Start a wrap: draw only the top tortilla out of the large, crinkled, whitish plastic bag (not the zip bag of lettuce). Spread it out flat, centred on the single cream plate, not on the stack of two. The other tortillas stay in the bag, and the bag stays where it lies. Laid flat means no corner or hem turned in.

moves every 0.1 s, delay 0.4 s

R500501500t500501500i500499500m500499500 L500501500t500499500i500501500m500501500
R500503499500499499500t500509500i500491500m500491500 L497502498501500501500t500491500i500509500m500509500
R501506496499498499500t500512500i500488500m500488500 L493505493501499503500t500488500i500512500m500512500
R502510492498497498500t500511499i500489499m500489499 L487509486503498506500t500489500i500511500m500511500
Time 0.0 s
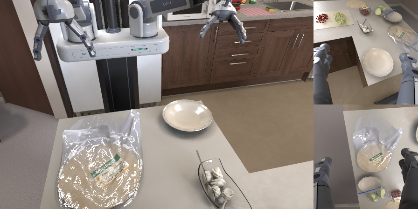C537 R434564394500600500598500522126t500425646i512574647m488574647e428513416 L558569446487553416401497514126t500575645i512426647m488426647e546545509

R503513489498495497500t500508499i500490499m500490499 L481514480504496509500t500492500i500511500m500511500
R504517485497494495500t500506500i500489500m500489500 L476517476505496511500t500494500i500511500m500511500
R505520482496493495500t500506500i500488500m500488500 L472518474506495512500t500494500i500511500m500511500
R505522480495492494500t500506500i500488500m500488500 L470519473507495513500t500494500i500511500m500511500
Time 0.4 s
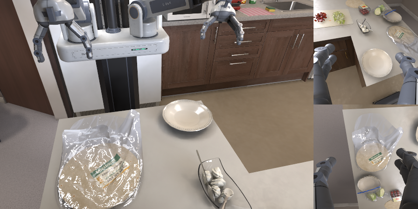C537 R434565392501600499597499524111t500435646i512563647m488563647e427514415 L557570444486553416401494513111t500565646i512436647m488436647e546546508

R505523479495491494500t500507500i500495500m500495500 L469519473507495513500t500493500i500511500m500511500
R505523479495492494500t500508500i500495500m500495500 L467519475506495512500t500492500i500511500m500511500
R506524479495492494500t500509500 L466519477506495511500t500492500i500511500m500511500
R505524479494492494500t500501500i500496500m500496500 L465518479507495511500t500491500i500512500m500512500
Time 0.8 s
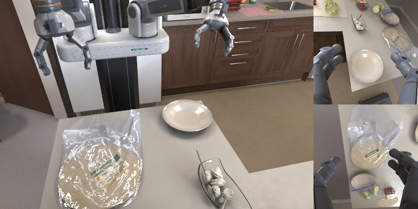C537 R437572386508600495594494532089t500444646i512550647m488550647e426520412 L547577434482557420403478506090t500557646i512449647m488449647e541549500

R504524479493492493500t500510500i500488499m500488499 L465519480507495511500t500491500i500511500m500511500
R504524479493493493500t500503500i500499500m500499500 L464519481507495510500t500491500i500505500m500505500
R504524479493493494500t500503500i500499500m500499500 L462519483507496510500t500489500i500504500m500504500
R503524479493493494500t500499500i500505501m500505501 L461518484506496509500t500489500
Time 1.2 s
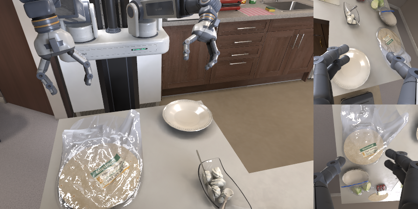C537 R439581377517598490589489544074t500453646i512544647m488544647e424528407 L534584423478560423408461496068t500548646i512462647m488462647e533553490

R503524479492494494500t500499500 L462518485506495509500t500496499i500506499m500506499
R502524478492495494500i500503500m500503500 L461518487507495509500t500488496i500512497m500512497
R501525478491495494500 L460517488507495509500t500497500i500500499m500500499
R500525478491495494500 L459517490506495508500i500496501m500496501
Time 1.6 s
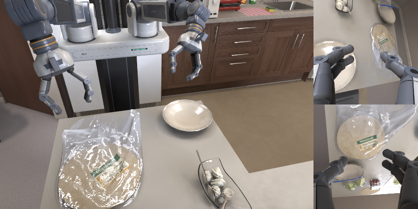C537 R442591368527595484583485554066t500457646i512540646m488540646e420537403 L519592415473564428415449486048t500535646i512470647m488470647e524557481

R499525479490495495500 L459518491506495507500
R498525479490496495500 L459517493506495507500t500501500
R497526479490497495500 L459517494506495507500
R496526480491498496500 L459517496506495507500
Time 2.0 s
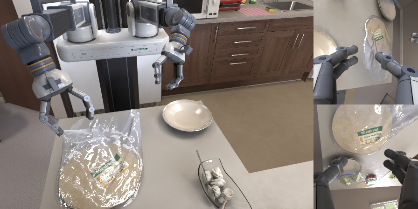C537 R443599360536591477578484561070t500456646i512543647m488543647e417548398 L505598410471567431422441477031t500526644i512478645m488478645e513561475

R497527481491498496500 L458517497506495507500
R500528483493499497500 L458517498506496507500
R503530486495500498500 L458518499505496506500
R506530489497500499500 L461522499505496505500
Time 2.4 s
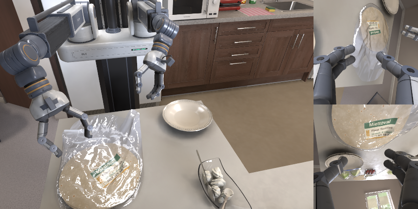C537 R442611350545583467573488568070t500456646i512543647m488543647e412560395 L487606406468569435432436465040t500529645i512472647m488472647e501565470

R508529491 L463525499504497504500
R509526492 L469528498503498503500
R509523494 L475530497
R506518496 L482527497
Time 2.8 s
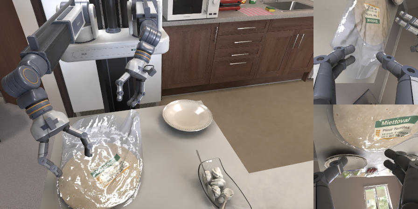C537 R443622343548578461571491569070t500456646i512543647m488543647e410572392 L470613405466571439440433456040t500529645i512472647m488472647e489569467

R504513497 L488520498
R502507498 L493512500
R501503500
hold
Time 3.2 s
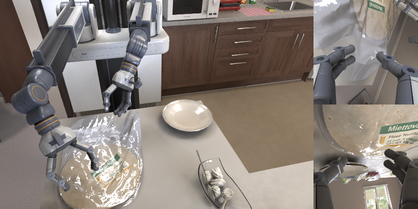C537 R446632340549578460571491570070t500456646i512543647m488543647e413581389 L458624403465572440444433452040t500529645i512472647m488472647e480577465

hold
hold
hold
R501501501
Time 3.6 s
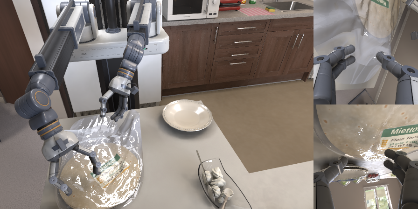C537 R447634339549578460571491570070t500456646i512543647m488543647e414584388 L455628403465572440444433452040t500529645i512472647m488472647e477582464

R501502502
R502503503
R501503503
R501504502
R500506501
R500507500
R500507500
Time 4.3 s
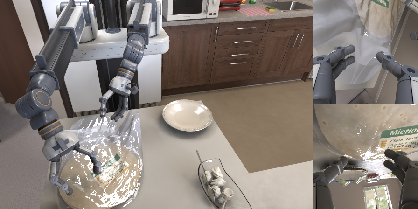C537 R447635340549578460571491570070t500456646i512543647m488543647e414585389 L455628403465572440444433452040t500529645i512472647m488472647e477582464

R500506501
R500506501
R500507501
R500507500
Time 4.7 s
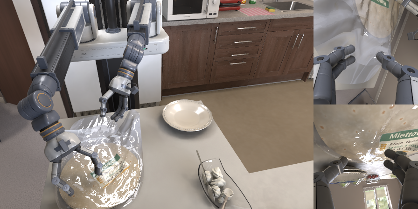C537 R448637340549578460571491570070t500456646i512543647m488543647e414586389 L455628403465572440444433452040t500529645i512472647m488472647e477582464

R500507500
R500507500
R500507501
R500501500
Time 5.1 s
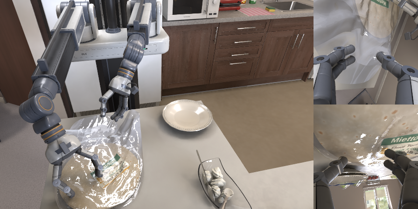C537 R448639340549578460571491570070t500456646i512543647m488543647e414588389 L455628403465572440444433452040t500529645i512472647m488472647e477582464

R500500500
hold
R500501501
hold
